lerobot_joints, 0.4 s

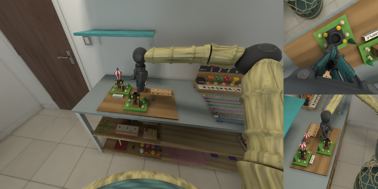R joints 114 27 77 103 110 84 -56, 693 16 158, 0 0 -100, 79 61 0, 0. Torso joints 514. Camera 136 1 554, 78 1 -62, 1 -100 0
{"j1.pos": 113.9, "j2.pos": 27.2, "j3.pos": 76.8, "j4.pos": 102.6, "j5.pos": 110.4, "j6.pos": 83.9, "j7.pos": -55.9, "grip.pos": 0, "t1.pos": 513.9}

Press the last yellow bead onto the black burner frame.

{"j1.pos": 113.6, "j2.pos": 27.3, "j3.pos": 76.6, "j4.pos": 102.7, "j5.pos": 110.1, "j6.pos": 83.6, "j7.pos": -55.8, "grip.pos": 0, "t1.pos": 513.8}
